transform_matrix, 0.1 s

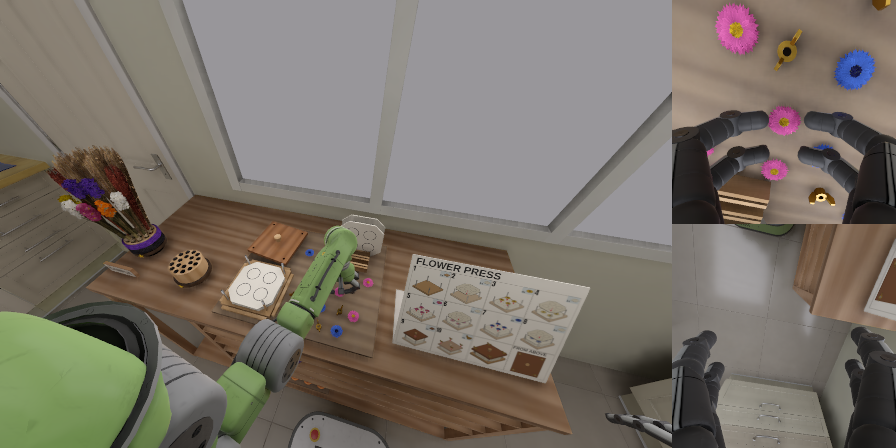R 236 -553 153, 0 0 -100, 98 22 0, 126, tips 18 -74 147, 18 74 147, -18 74 147, -18 -74 147. L 510 110 40, 0 -1 -100, -26 97 0, 30, tips 18 25 131, 18 -21 130, -18 -21 130, -18 21 130. Base. Camera 112 19 759, 69 18 -70, 25 -97 0
right matrix: -0.220 0.975 0.000 0.236 0.975 0.220 0.001 -0.553 0.001 0.000 -1.000 0.153; gripper: 0.126; thumb: 0.018 -0.074 0.147; index: 0.018 0.074 0.147; middle: -0.018 0.074 0.147; ring: -0.018 -0.074 0.147
left matrix: -0.966 -0.257 -0.001 0.510 -0.257 0.966 -0.005 0.110 0.002 -0.005 -1.000 0.040; gripper: 0.030; thumb: 0.018 0.025 0.131; index: 0.018 -0.021 0.130; middle: -0.018 -0.021 0.130; ring: -0.018 0.021 0.130
base: 0.000 0.000 0.000

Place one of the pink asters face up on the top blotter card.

right matrix: -0.220 0.975 0.000 0.237 0.975 0.220 -0.001 -0.553 -0.001 -0.001 -1.000 0.153
left matrix: -0.967 -0.257 -0.001 0.511 -0.257 0.967 -0.005 0.110 0.002 -0.004 -1.000 0.029; thumb: 0.018 0.023 0.131; index: 0.018 -0.023 0.131; middle: -0.018 -0.023 0.131; ring: -0.018 0.024 0.130
